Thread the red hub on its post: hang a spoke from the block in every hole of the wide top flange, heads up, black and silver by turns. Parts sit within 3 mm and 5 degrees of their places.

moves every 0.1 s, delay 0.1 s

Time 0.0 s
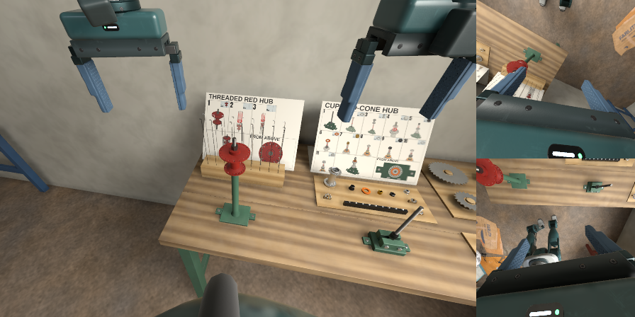C542 R552537312500600499600500508110e610490265 L463540327501600500400501492110e404502283 E496541

hold
R500497500 L500497500
R500491500e500491500 L500491500e500491500
R500485500e500484500 L500485500e500484500
R500485500e501483500 L500485500e499483500
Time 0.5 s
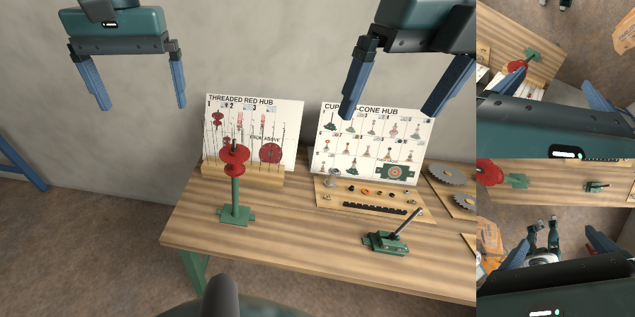C542 R552537312500600500600500508110e610491265 L463539327501600500400501493110e404503283 E496541

R500492500e501490500 L500491500e499491500
hold
R500500500
hold
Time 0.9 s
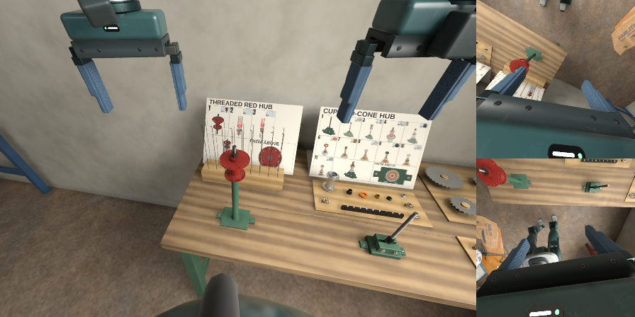C542 R552538312500600499600500508110e610490265 L463540327501600500400501492110e404502284 E496541

hold
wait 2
R502499501
R505497502501502501500
R509496503502503502500
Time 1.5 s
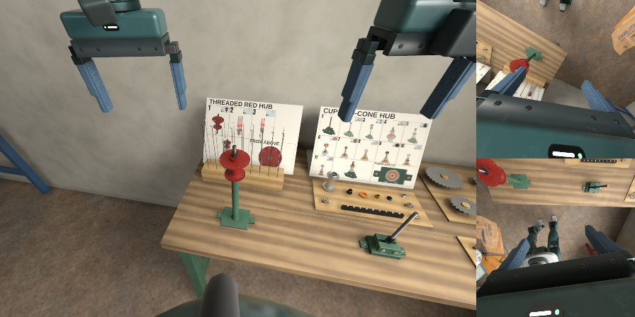C542 R553537313500600500600500507110e610490265 L463540327501600500400501492110e404502284 E496541

R513495504502504503500e508503490
R516494505502505504500e508503487
R519492506503505505500e511506485
R522491507503506506500e513508485
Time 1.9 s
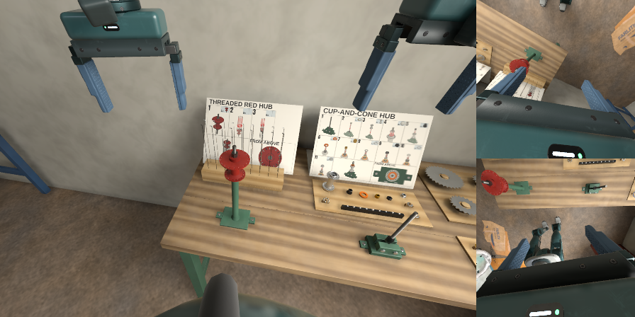C542 R558534315495600503600505501110e614491261 L463540327501600500400501492110e404502284 E496541

R525491506503507507500e514510483 L500500500
R529492506504507508500e515513481
R531493506504508509500e516516480
R533494505504508510500e517519481
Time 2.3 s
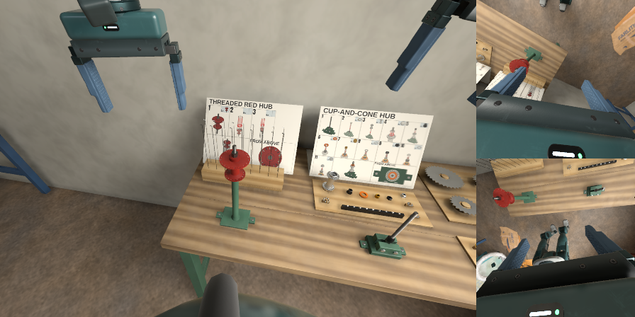C542 R570531317484598509598517491110e620496254 L463540327501600500400501492110e404502284 E496541

R534496505504507511500e517522481
R535499505504507512500e517526483
R534503505504506513500e516529485
R533507505504505514500e515532487
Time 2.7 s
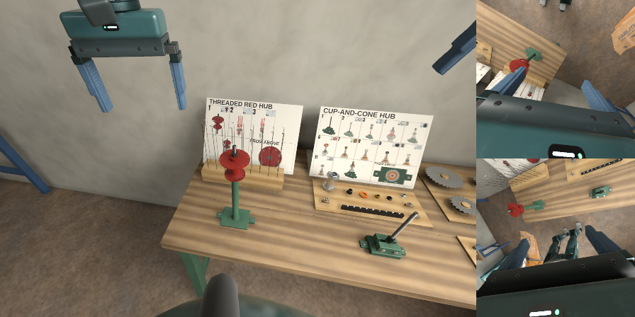C542 R585529320468593518592535482110e627506246 L463540327501600500400501492110e404502284 E496541

R530510506504504514500e514535491
R526514508504503514500e512537496
R521518511504501515500e510539501
R515520514503499515500e507539506
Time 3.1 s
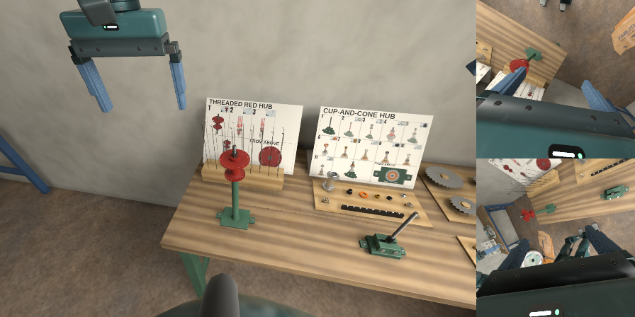C542 R598535323447581526579558481110e634526243 L463540327501600500400501492110e404502284 E496541

R507522517503498515500e505537512
R499524520503496514500e501537517
R491523524504493512500e498535524 Le500499500
R483523526503491511500e495532530
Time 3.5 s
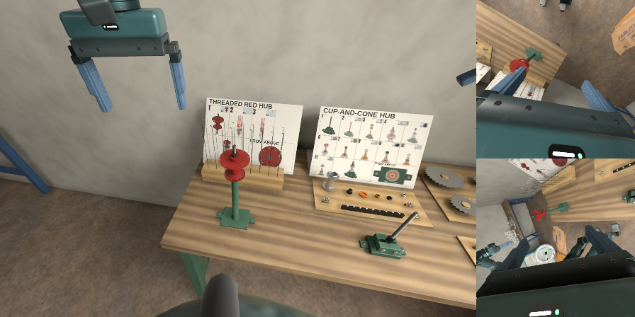C542 R599544330432568526567573487110e635538247 L463540327501600500400501493110e404502284 E496541

R474518528504489509500e491526535
R466517528505487506500e488520538
R460513528506485503500e484515541
R456509527507483500500e481507544
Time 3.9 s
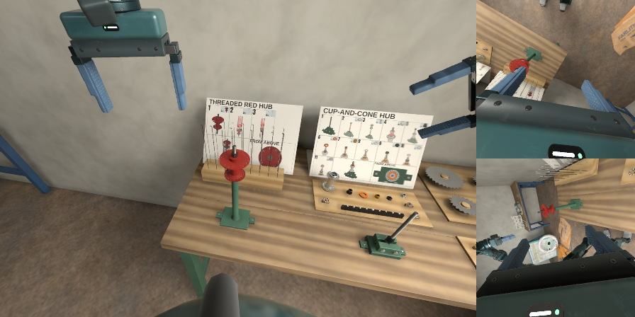C542 R587552342420558517559581503110e632549262 L463540327501600500400501492110e404502284 E496541

R452504525509481498500e478500544
R451501521510481495500e477492542
R450498518511480493500e475486539
R452495516512480490500e472480539
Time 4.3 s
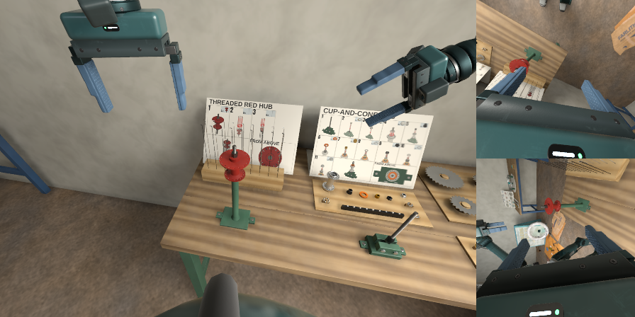C542 R564554353421562500558574534110e619548285 L463540327501600500400501492110e404502284 E496541

R456493514512481488500e472475534
R462494511511482486500e472470529 Le500500500
R470496510511483484500e472468524
R481498510510485483500e475467517
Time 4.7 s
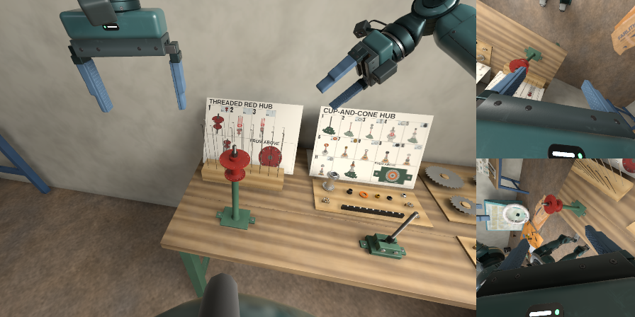C542 R549551358434575491557557559110e610540296 L463540327501600500400501492110e404502283 E496541

R494500511509489483500e480470511
R504501511508491484500e485472505
R512503510506493484500e487475503
R517502510505495484500e488477502
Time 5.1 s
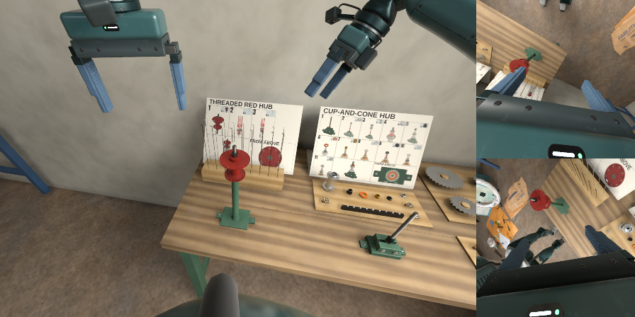C542 R547552362456589492557535574110e601527301 L463540327501600500400501492110e404502284 E496541

R521500510504496485500e490479499
R523498508503497486500e492481498
R524496507503498487500e493482497
R524495506503498488500e495485496
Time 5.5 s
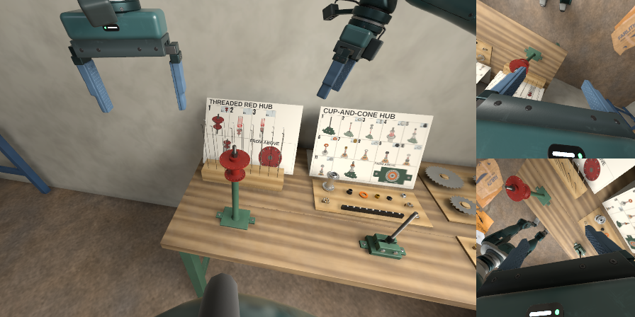C542 R556552366477597495559518579110e596517301 L463540327501600500400501493110e404502283 E496541

R522494505502499490500e495486497
R520494504502499491500e495487498
R519494503502499492500e497489497
R517494503502500493500e497491498
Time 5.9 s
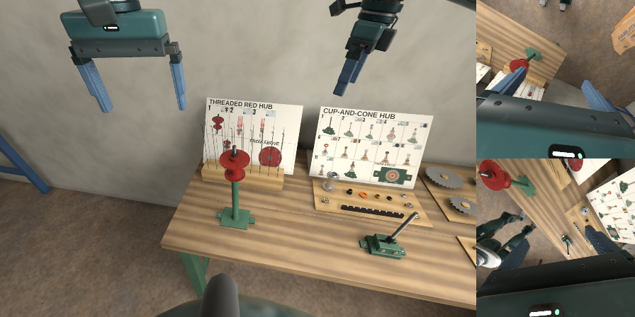C542 R565549368491600498559506581110e594511300 L463540327501600500400501492110e404502284 E496541

R513494502501500494500e496492498
R510495501500500495500e496494498
R507496501500500497500
hold
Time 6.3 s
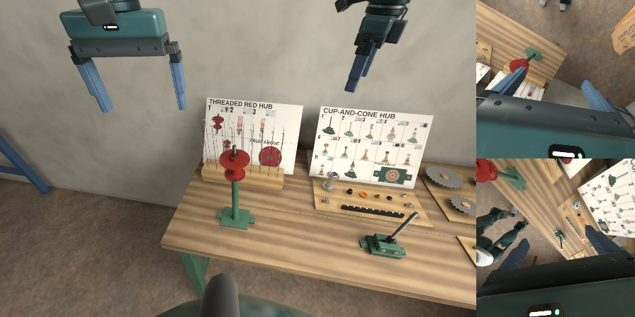C542 R571547369499600500559501581110e593508299 L463540327501600500400501492110e404502284 E496541

R501500500
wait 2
B501501502
B504503511
B509507525
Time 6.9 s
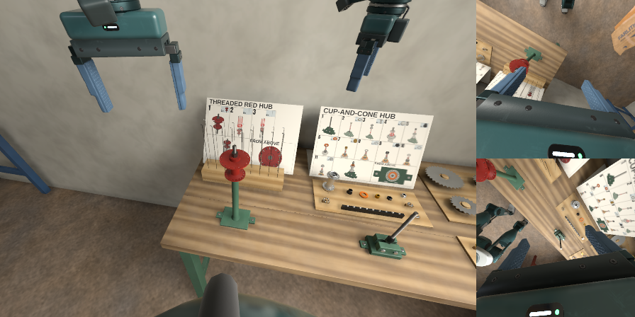C542 R571546369500600500559501581110e591508300 L463540327501600500400501492110e403502283 E496541

B515513541
B520517554
B524520564
B525522569
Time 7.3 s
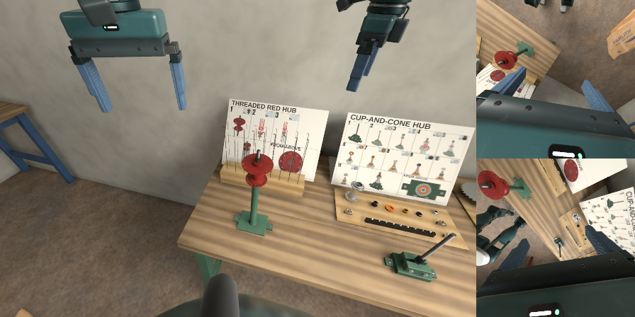C542 R571547369499600500559501581110e592508299 L463540327501600500400501492110e404502284 E496541

B526523572
B525522569
B523520563
B519516551
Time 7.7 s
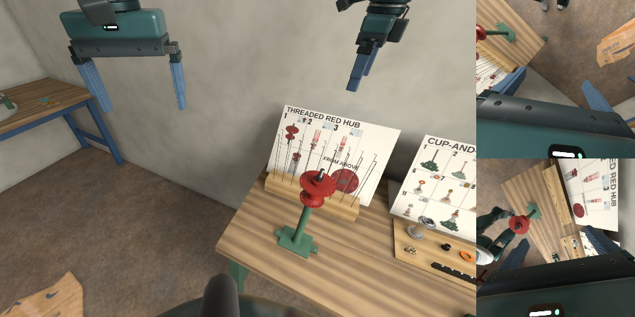C542 R571547369500600499559501581110e592507299 L463540327501600500400501492110e404502283 E496541

R502499499501500500500 B514512539
B508507523
hold
hold
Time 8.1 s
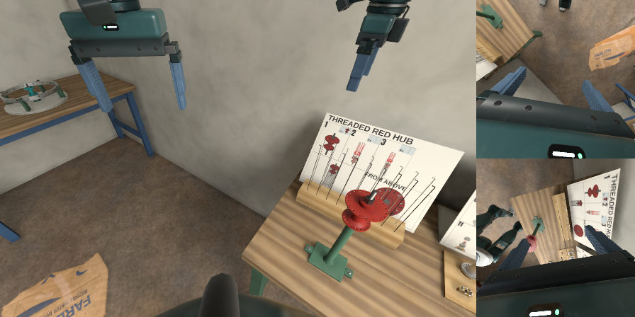C542 R571546369500600500559500581110e593507299 L463540327501600500400501493110e404502283 E496541

hold
hold
hold
R499500500
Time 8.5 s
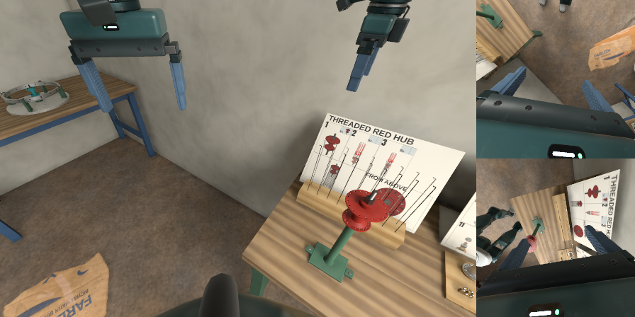C542 R571546369500600500559500581110e593507299 L463540327501600500400501492110e404502283 E496541

hold
hold
hold
hold
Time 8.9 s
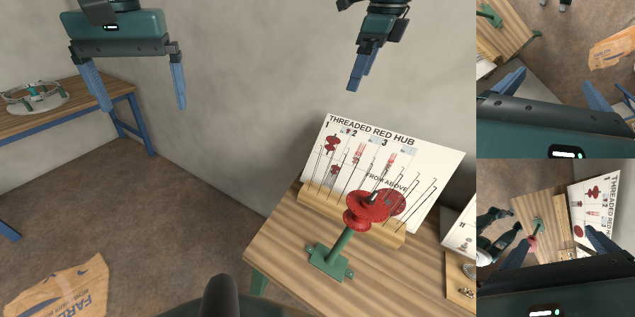C542 R571546369500600500559500581110e593507299 L463540327501600500400501492110e404502283 E496541

E489500
E464501
E430503
E398504
E376504
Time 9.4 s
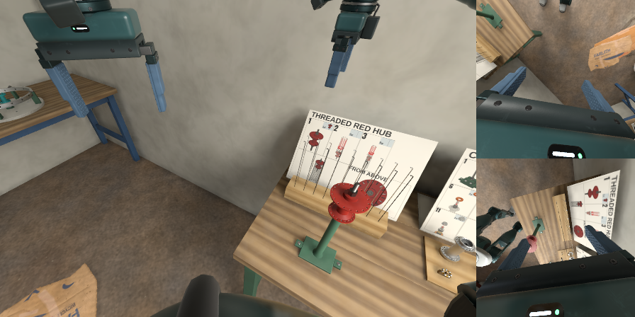C542 R554546377500600500548500587110e583507310 L451540321501600500402501480110e398502271 E489541

E368504
E375504
E398504
E432503
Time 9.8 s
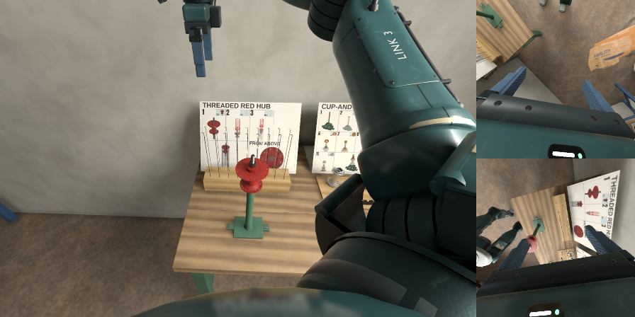C543 R471546382500600500497500600110e530507340 L411539283501600501426501433110e391502212 E458542

hold
hold
hold
hold
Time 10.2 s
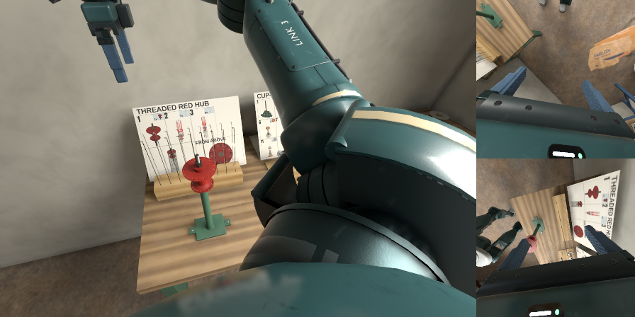C544 R436546371500600500474500596110e504507344 L401539260500600501443501418110e398502187 E445543

hold
hold
R498507501500500500460 L505504505500498498500
R496516502500500500460 L511510510499496496500
R492529505500500500460 L520517518499493492500
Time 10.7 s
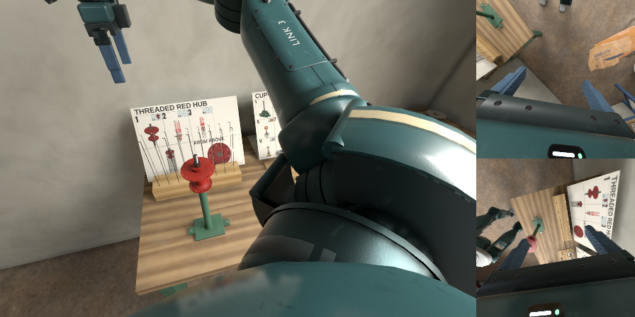C544 R435547371500600500473500596109e503507344 L401540261501600501444502417110e397502188 E445543

R489539507500500500460 L527522525499490488500
R487546508500500500460 L530525528498486484500
R487548508500499500460e488519502 L532526529498483482500e497514523
R488541506500499500460 L532525529500482481500e496516518
